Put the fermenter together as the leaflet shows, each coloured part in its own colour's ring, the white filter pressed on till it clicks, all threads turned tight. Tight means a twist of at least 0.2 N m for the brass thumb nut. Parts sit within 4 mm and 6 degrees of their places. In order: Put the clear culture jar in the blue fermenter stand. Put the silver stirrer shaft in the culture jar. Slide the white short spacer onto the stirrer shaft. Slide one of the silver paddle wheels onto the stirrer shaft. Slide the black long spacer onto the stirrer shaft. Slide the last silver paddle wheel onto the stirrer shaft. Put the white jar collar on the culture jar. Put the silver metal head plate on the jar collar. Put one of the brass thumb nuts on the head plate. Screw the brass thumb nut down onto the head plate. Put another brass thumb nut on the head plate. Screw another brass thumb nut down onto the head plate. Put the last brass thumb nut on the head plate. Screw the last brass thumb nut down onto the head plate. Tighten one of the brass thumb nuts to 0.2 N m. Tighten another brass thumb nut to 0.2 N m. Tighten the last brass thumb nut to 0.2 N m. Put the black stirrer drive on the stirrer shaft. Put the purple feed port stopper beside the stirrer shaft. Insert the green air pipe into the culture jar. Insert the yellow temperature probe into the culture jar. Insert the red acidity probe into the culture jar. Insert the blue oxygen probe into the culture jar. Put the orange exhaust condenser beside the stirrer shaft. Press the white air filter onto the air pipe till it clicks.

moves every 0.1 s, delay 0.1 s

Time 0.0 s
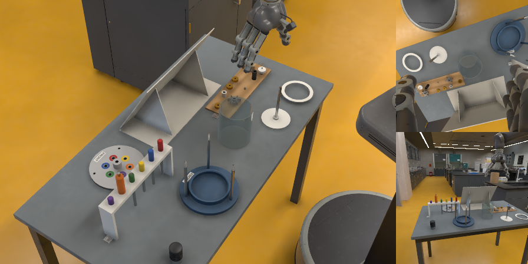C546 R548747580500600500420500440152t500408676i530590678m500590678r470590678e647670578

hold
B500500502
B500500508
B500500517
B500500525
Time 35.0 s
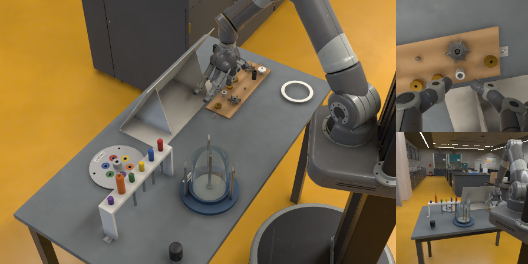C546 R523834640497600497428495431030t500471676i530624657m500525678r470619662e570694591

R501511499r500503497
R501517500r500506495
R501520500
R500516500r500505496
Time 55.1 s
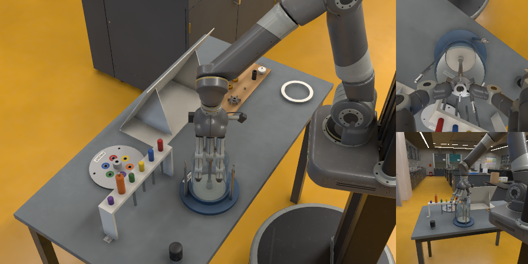C546 R507799524500600499495499400025t500473658i530610669m500521660r470609669e584670542

R500513500
R500513500
R500514500
R500512500
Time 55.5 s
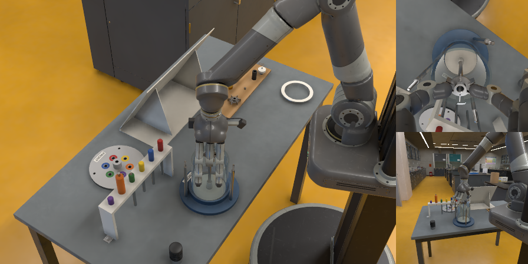C546 R507805524500600499495499400025t500473658i530610669m500521660r470609669e580671543

R500509500
R501505500
hold
hold
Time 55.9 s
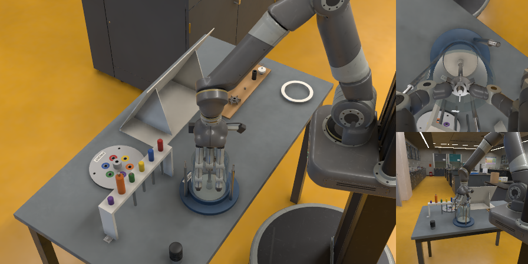C546 R507810524500600499495499400025t500473658i530610669m500521660r470609669e577673544

hold
Rt500502499i500503498m500497498
Rt500500501i500501500m500499500
Rt500498500m500502500
Rt500497500m500503500
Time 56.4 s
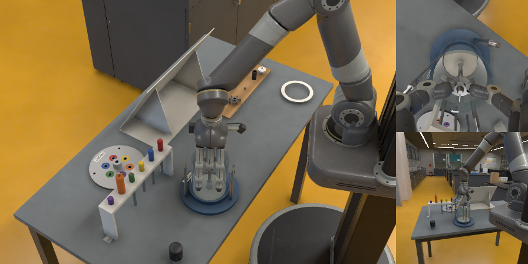C546 R507810524500600499495499400025t500472659i530610669m500521660r470609669e577673544

Rt500495500i500498501m500505500
Rt500491501i500503498m500509500r500504497
Rt500494500i500510493m500509500r500510493
Rt500497499i500512491r500512491
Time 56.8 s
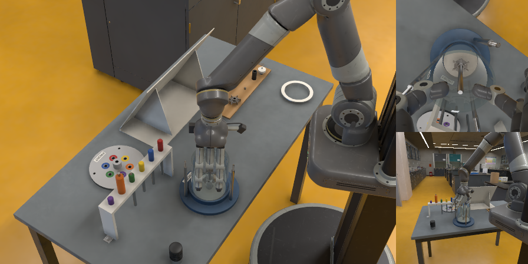C546 R507810524500600499495499400039t500466659i530611668m500528660r470611667e577672544

Rt500500499i500510492r500510492
Ri500506494r500506495
Ri500504496
Ri500503497r500502498
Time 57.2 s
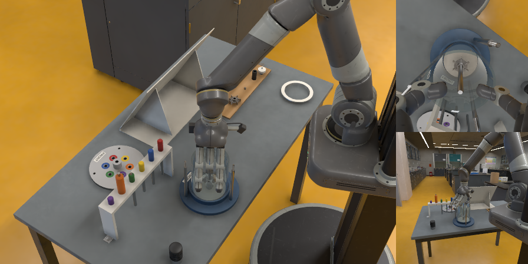C546 R507810524500600499495499400044t500465658i530621660m500533660r470623658e577672544

Ri500503497
R501493502500501500500t500506500i500504496m500495500
R502479506500503500500
R506471517500508500500m500495500
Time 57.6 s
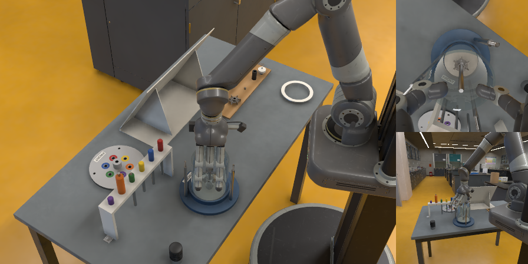C546 R507807524500600499494499400040t500467658i530620661m500531660r470624657e578672544

R511470533500515499500t500502499i500504496m500497498r500499501
R515475548500521499500t500501500i500505495m500498500r500501500
R518482556500525500500i500505496m500497499r500499501
R520487559500527499500i500506495m500500501r500499500
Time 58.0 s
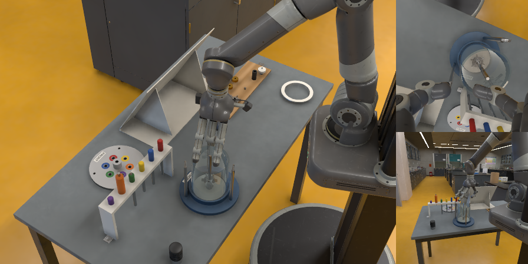C546 R512795541499600499469498405032t500471658i530619662m500527660r470625656e591668542

R520488560500528499500i500503497r500500499
R519489561500528499500i500503497r500503497
R521489560500528499500r500503497
R520488560501527500500
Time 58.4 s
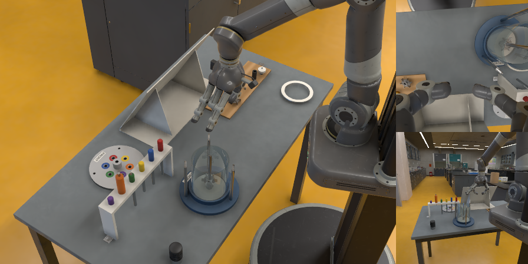C546 R521790567499600498432498426032t500471658i530623658m500526660r470620661e600667542

R520488561501527500500r500503497
R520488561501527499500r500503497
R519489560501527499500r500506494
R519489560501527499500
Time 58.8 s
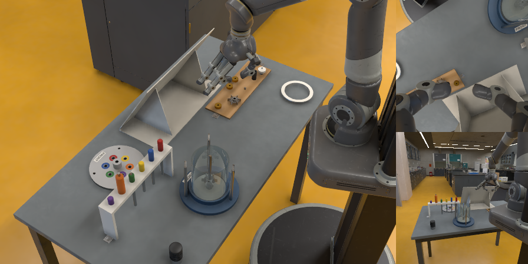C546 R530784594498600499408498461032t500471658i530624657m500527660r470618663e602666544

R520488560500527499500r500507494
R520489560500528500500
R520489560501528500500r500504497
R520489560501527500500r500503497
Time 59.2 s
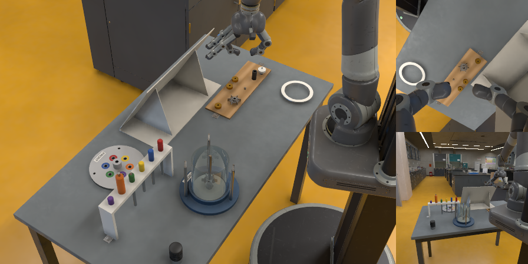C546 R539779621498600499400498503032t500471658i530624657m500527660r470623659e599668552

R520491561501527500500
R520496561501527499500e490511532
R520503560501527499500
R518515555501525500500
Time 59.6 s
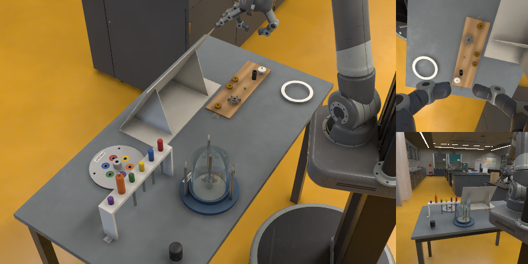C546 R548776648498600500410499544032t500471658i530624657m500527660r470625657e594671564

R515531548501521501500
R510546534501515500500
R505557516501507500500
R501563503502502501500
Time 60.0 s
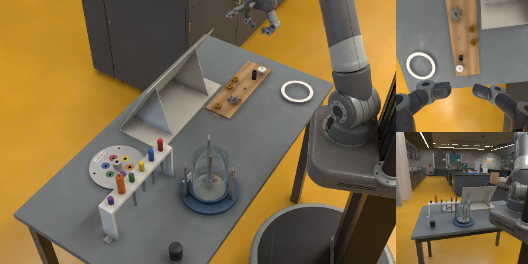C546 R554792667499600500426499568032t500471658i530624657m500527660r470625657e587680581

R499565499
R499563498
R499560498
R499551498
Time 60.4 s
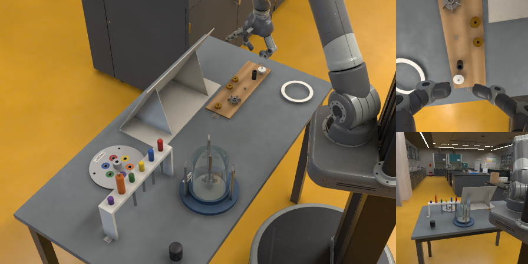C546 R554820667499600501427499569032t500471658i530624657m500527660r470625657e582689592

R498541497
R498527498
R499511498
hold
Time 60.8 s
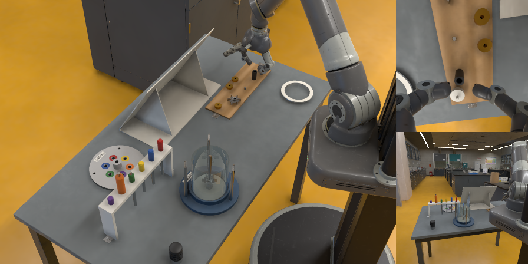C546 R554835667498600501427498568032t500471658i530624657m500527660r470625657e578696599

hold
hold
R501507500
R502515499
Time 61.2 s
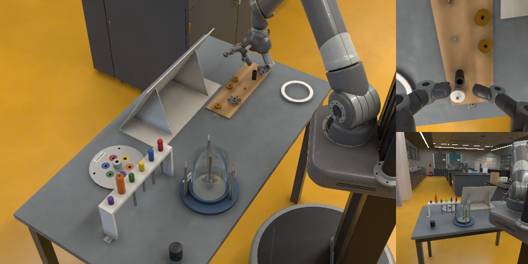C546 R554836666498600502427497568032t500471658i530625657m500527660r470625657e578696599

R501520499
R500519499
R500511500500500500500
R500503500
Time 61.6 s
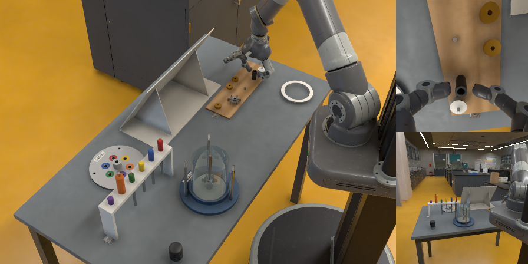C546 R554844666498600501427498568032t500471658i530624657m500527660r470625657e577700603

hold
hold
Rt500504500m500495500
Rt500505500
Rm500495500
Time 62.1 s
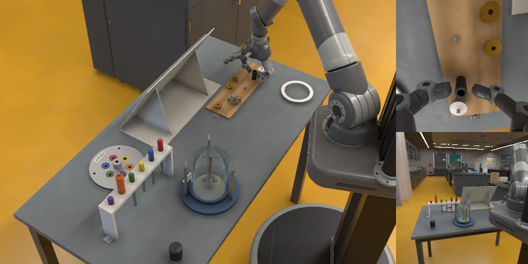C546 R554844666498600501427498568028t500473658i530624657m500524660r470625657e577701603

Rt500504500m500495500
Rm500495500
Rt500503500m500495500
Rt500504500m500495500
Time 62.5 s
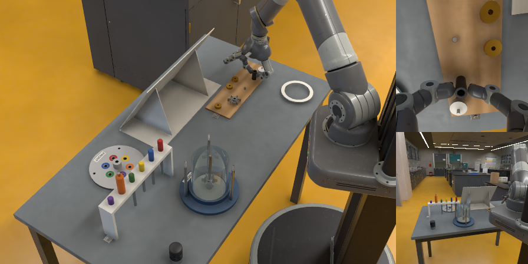C546 R554844666498600501427498568018t500477658i530624657m500518660r470625657e577701603

Rt500504500m500495500
Rt500500498i500499501m500497498r500499501
Rt500502497i500495505m500494496r500494505
Rt500504496i500493506m500491494r500493506
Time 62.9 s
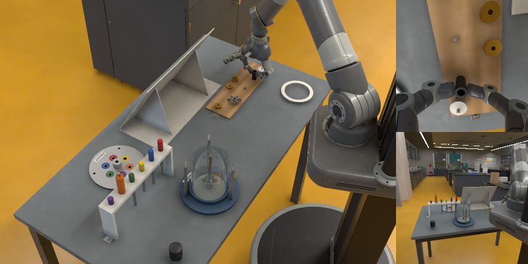C546 R554844666498600501427498568015t500478658i530624657m500516661r470624657e577701603

Ri500493506r500492506
R500498500t500506498i500492506m500491496r500492506
R500490500i500492506r500492506
R500479500i500492506r500492505
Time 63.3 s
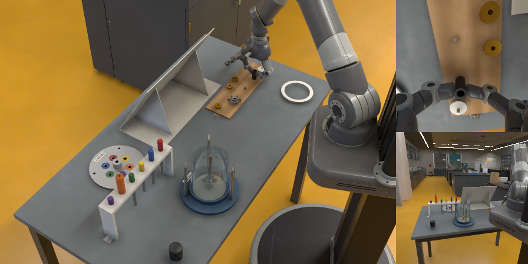C546 R554843666498600501427498568013t500479657i530615665m500515659r470614665e577701603

R500467500i500492505r500492505
R500457500i500493504r500492505
R500448500r500492505
R500441500i500494503r500492504
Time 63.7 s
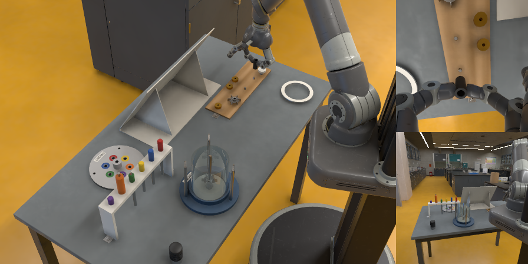C546 R554827666498600502427497568012t500479657i530605672m500515660r470605671e579693597

R500437500i500494503r500493503
R499436499i500494503r500494503
R497437493i500495502
R495441484
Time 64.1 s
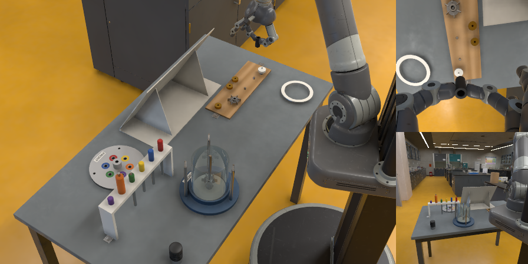C546 R554799666498600502427497568012t500479657i530599675m500515660r470596676e585683585

R489453468i500497501
R483467453
R480480444
R479491440
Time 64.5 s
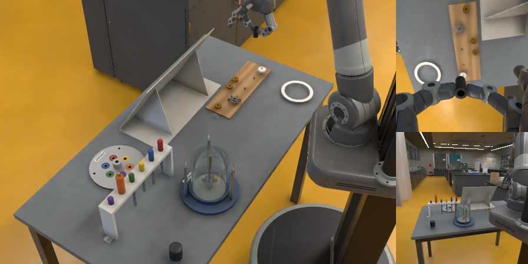C546 R549781650497600502427496568012t500479657i530595676m500515660r470595676e591674569

R479499439
R479504439
R479506438
R479506439
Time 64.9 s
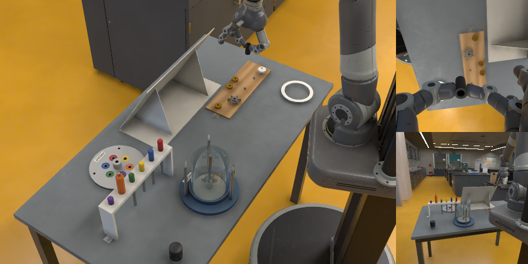C546 R540780623498600502427497568012t500479657i530595676m500515660r470595676e597669554

R479506439
R479506440
R479506440
R479506440
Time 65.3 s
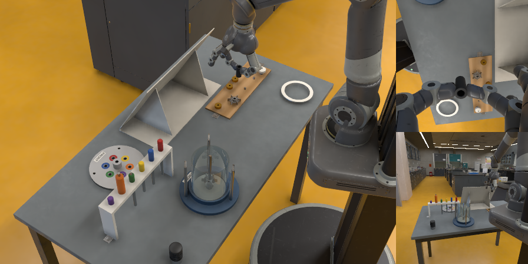C546 R530783596498600502427497568012t500479657i530595676m500515660r470595676e602667545

R480506440
R480506440
R479506440
R479507440
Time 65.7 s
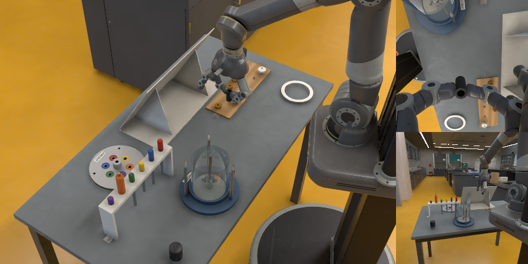C546 R521786569498600502427497568012t500479657i530595676m500515660r470595676e603666541

R479507440
R480506440
R481506443
R482505448
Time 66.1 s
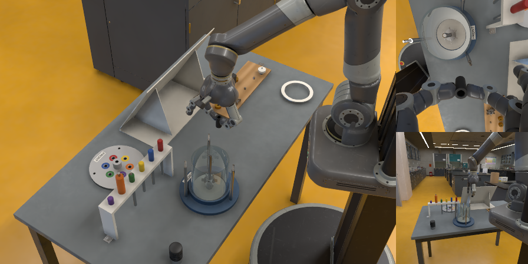C546 R513789542499600502427498568012t500479657i530595676m500515660r470595676e598667539

R485504458
R489503469
R494502483
hold
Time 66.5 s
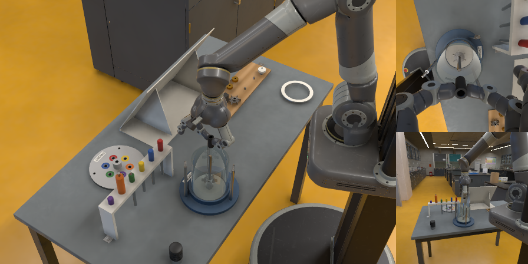C546 R507791525499600502427498568012t500479657i530595676m500515660r470595676e590668538

hold
hold
hold
hold
R501507500
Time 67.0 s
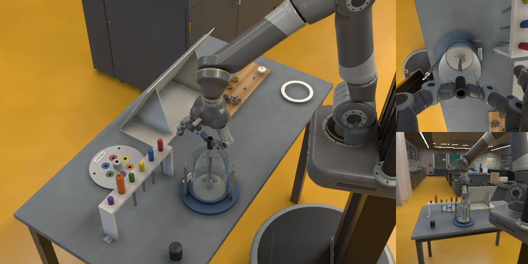C546 R507791525498600501427498568012t500479657i530595676m500515660r470595676e590668538

R501515500500500501500
R500518499
R500516500
R501515500
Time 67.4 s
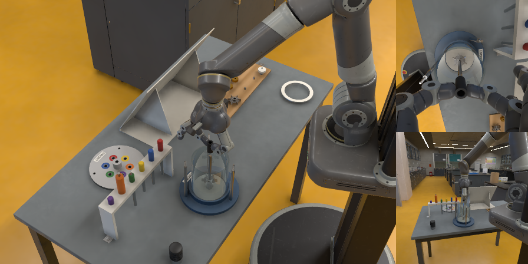C546 R507796525497600501427497568012t500479657i530595676m500515660r470595676e587669538

R501516500
R500519500e487504505
R500521500e485504506
R500518500
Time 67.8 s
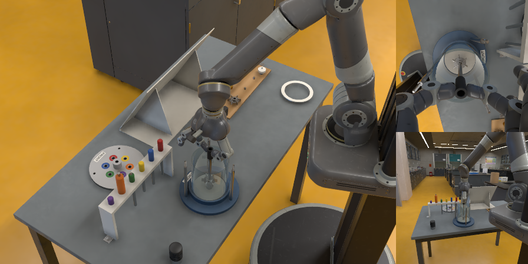C546 R507804525497600501427497568012t500479657i530595676m500515660r470595676e582671540

R500513500
R500507500
hold
hold
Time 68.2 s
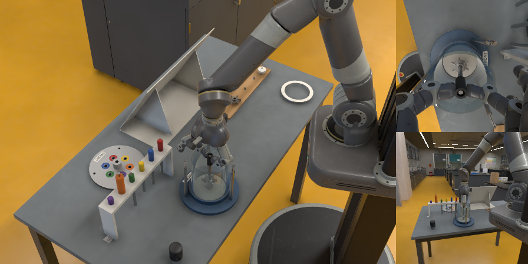C546 R507810525498600501427497568012t500479657i530595676m500515660r470595676e578672541

hold
Rt500502499m500495498
Rt500499500m500499500
Rt500498500m500501500
